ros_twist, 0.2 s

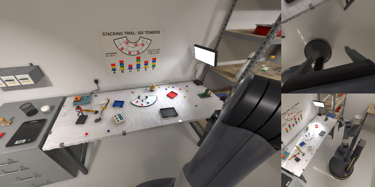R 314 -318 254, 0 0 -100, 0 -100 0, 110. Base. Head -8 38. Camera 26 141 758, 78 -11 -61, -14 -99 0

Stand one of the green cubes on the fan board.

twist: {linear: {x: -0.002, y: 0.000, z: 0.001}, angular: {x: 0.00, y: 0.00, z: 0.00}}
gripper: {position: 0.110}
cmd_vel: {linear: {x: 0.236, y: -0.194}, angular: {z: 0.05}}
head: {pan: 0.00, tilt: 0.00}
